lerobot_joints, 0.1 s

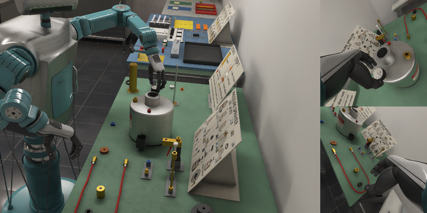R joints -22 54 59 132 90 -89 -16, 329 -416 237, 0 0 -100, 87 50 0, 40, tips 15 19 124, 21 74 125, 4 74 125. L joints 114 60 -106 116 86 -47 13, 503 199 224, -1 1 -100, -71 71 1, 47, tips 15 -16 124, 24 -78 125, 6 -78 125. Torso joints 243. Base. Camera 723 -1173 868, -12 87 -48, 98 17 6
{"right_j1.pos": -21.8, "right_j2.pos": 53.5, "right_j3.pos": 59.2, "right_j4.pos": 131.8, "right_j5.pos": 89.7, "right_j6.pos": -89.0, "right_j7.pos": -15.6, "right_grip.pos": 41, "right_thumb_x.pos": 15.2, "right_thumb_y.pos": 19.4, "right_thumb_z.pos": 124.5, "right_index_x.pos": 21.0, "right_index_y.pos": 73.9, "right_index_z.pos": 125.3, "right_middle_x.pos": 4.2, "right_middle_y.pos": 74.5, "right_middle_z.pos": 125.1, "left_j1.pos": 113.6, "left_j2.pos": 60.4, "left_j3.pos": -106.2, "left_j4.pos": 115.8, "left_j5.pos": 85.9, "left_j6.pos": -47.2, "left_j7.pos": 12.8, "left_grip.pos": 49, "left_thumb_x.pos": 15.2, "left_thumb_y.pos": -15.5, "left_thumb_z.pos": 124.3, "left_index_x.pos": 23.8, "left_index_y.pos": -78.1, "left_index_z.pos": 125.1, "left_middle_x.pos": 6.1, "left_middle_y.pos": -77.9, "left_middle_z.pos": 125.4, "t1.pos": 243.5, "forward.pos": 0.0, "left.pos": 0.0, "turn_left.pos": 0.0}

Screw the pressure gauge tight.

{"right_j1.pos": -21.7, "right_j2.pos": 53.7, "right_j3.pos": 59.4, "right_j4.pos": 131.8, "right_j5.pos": 89.9, "right_j6.pos": -89.2, "right_j7.pos": -15.4, "right_grip.pos": 41, "right_thumb_x.pos": 15.2, "right_thumb_y.pos": 19.7, "right_thumb_z.pos": 124.4, "right_index_x.pos": 21.0, "right_index_y.pos": 73.8, "right_index_z.pos": 125.3, "right_middle_x.pos": 4.2, "right_middle_y.pos": 74.4, "right_middle_z.pos": 125.1, "left_j1.pos": 110.7, "left_j2.pos": 59.6, "left_j3.pos": -101.9, "left_j4.pos": 122.5, "left_j5.pos": 66.6, "left_j6.pos": -57.1, "left_j7.pos": 47.0, "left_grip.pos": 50, "left_thumb_x.pos": 15.3, "left_thumb_y.pos": -15.7, "left_thumb_z.pos": 124.2, "left_index_x.pos": 23.8, "left_index_y.pos": -78.3, "left_index_z.pos": 125.1, "left_middle_x.pos": 6.1, "left_middle_y.pos": -77.3, "left_middle_z.pos": 125.4, "t1.pos": 242.1, "forward.pos": 0.0, "left.pos": 0.0, "turn_left.pos": 0.0}
